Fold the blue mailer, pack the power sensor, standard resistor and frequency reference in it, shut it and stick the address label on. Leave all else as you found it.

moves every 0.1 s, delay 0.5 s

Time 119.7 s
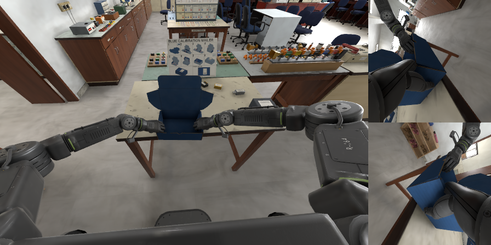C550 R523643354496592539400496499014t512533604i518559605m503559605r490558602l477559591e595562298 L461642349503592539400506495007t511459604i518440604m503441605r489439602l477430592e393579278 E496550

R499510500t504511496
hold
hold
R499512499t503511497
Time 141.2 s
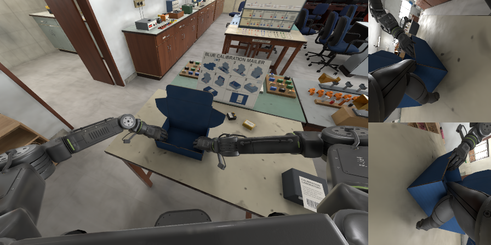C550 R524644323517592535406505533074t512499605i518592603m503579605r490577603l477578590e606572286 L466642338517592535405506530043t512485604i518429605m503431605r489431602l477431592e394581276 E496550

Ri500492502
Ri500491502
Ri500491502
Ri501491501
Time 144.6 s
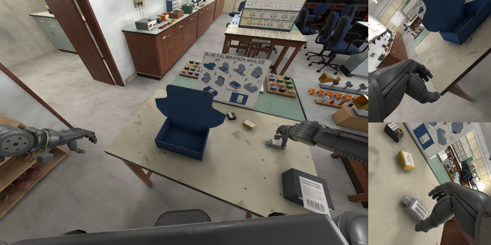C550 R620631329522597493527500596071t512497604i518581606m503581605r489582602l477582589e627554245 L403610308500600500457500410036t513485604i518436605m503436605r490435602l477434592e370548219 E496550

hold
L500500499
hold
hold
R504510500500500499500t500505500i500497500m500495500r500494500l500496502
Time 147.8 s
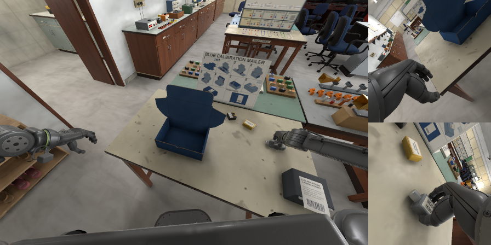C550 R622643330523597493528500596034t513514604i518561605m503561605r489560602l477556592e626557251 L403610308500600500456500410036t513485604i518436605m503436605r490435602l477434592e370548219 E496550

R499457499
R495445498501498500500
R488444496500496500500
R477452494500492500500
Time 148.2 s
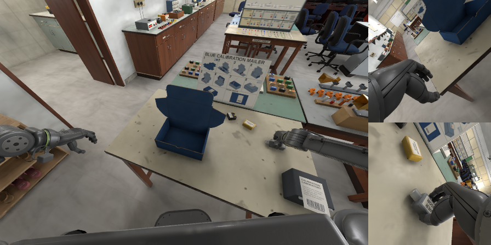C550 R622643330523597493528500596033t513516604i517561605m504561605r490560602l476557592e626557251 L403610308500600500456500410036t513485604i518436605m503436605r490435602l477434592e370548219 E496550

R467461492500489500500
R454473490500484500500
R444482488500480500500
R433491486500477500500
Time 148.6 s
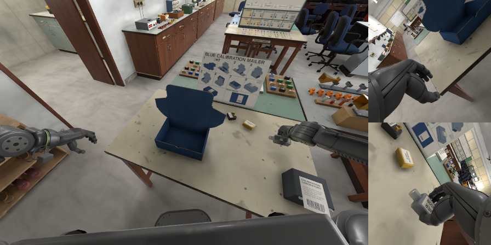C550 R621629329523597494527499596033t513515604i518561605m503560605r490560602l476556592e627554246 L403610308500600500456500410036t513485604i518436605m503436605r490435602l477434592e370548219 E496550

R427496484500475500500
R424499484499474500500
R423500485499473501500
R423500488500473501500
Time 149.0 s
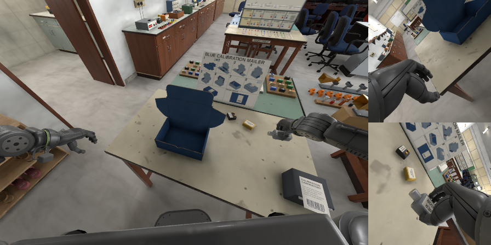C550 R611617328524597497516499599033t513515604i518561605m503560605r490560602l476556592e628552240 L403610308500600500456500410036t513485604i518436605m503436605r490435602l477434592e370548219 E496550

R424501490500473501500
R423501495500473501500e487513550
R423501499500472500500e482511557
R423500504500472500500e475510562
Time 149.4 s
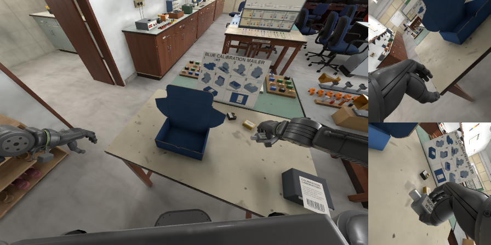C550 R584615323525597504484500599033t513515604i518561605m503560605r490560602l476556592e628552243 L403610308500600500456500410036t513485604i518436605m503436605r490435602l477434592e370548219 E496550

R425501508500473500500e467511563
R426501514499473501500e463509561
R427501519500473501500e457506559
R427501523500473501500
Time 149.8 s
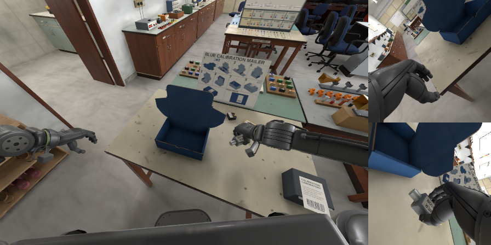C550 R558616320522597512453500588033t513515604i518561605m503560605r490560602l476556592e625557256 L403610308500600500456500410036t513485604i518436605m503436605r490435602l477434592e370548219 E496550

R427501525500473501500
R427501527500473501500
R431501526501475501500
R451500518501482501500
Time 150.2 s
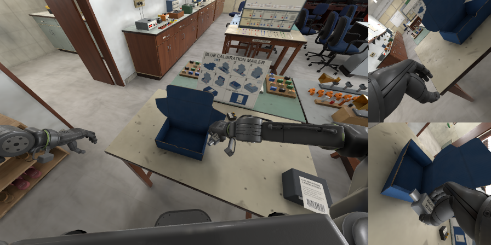C550 R533616324518597517428501569033t513515604i518561605m503560605r490560602l476556592e615560277 L403610308500600500456500410036t513485604i518436605m503436605r490435602l477434592e370548219 E496550

hold
R493498502
hold
hold
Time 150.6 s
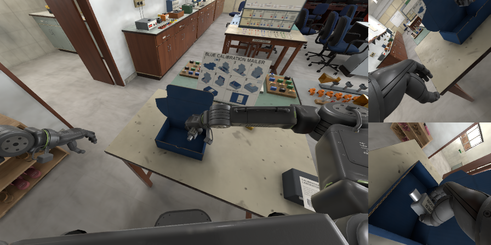C550 R508617333511597521410501543033t513515604i518560605m503560605r490560602l476556592e598561296 L403610308500600500456500410036t513485604i518436605m503436605r490435602l477434592e370548219 E496550

hold
hold
hold
R502499499
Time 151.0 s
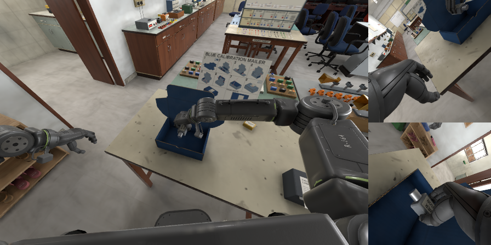C550 R498617337508597523405501532033t513515604i518560605m503560605r490560602l476556592e589561302 L403610308500600500456500410036t513485604i518436605m503436605r490435602l477434592e371548218 E496550

hold
hold
hold
L501499499
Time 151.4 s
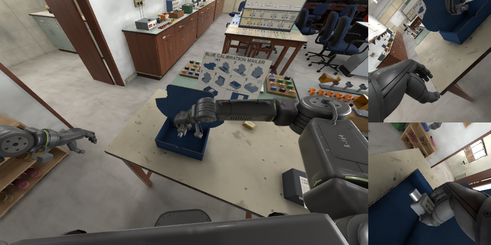C550 R498617337508597523405500532033t513515604i518560605m503560605r490560602l476556592e589561302 L403610308500600500456500410036t513485604i518436605m503436605r490435602l477434592e370548218 E496550

hold
Rt499525493i500485496m501492497r499497500
R501510499
R502530499e495514500
R502549498
R502559498t501524493r501495499
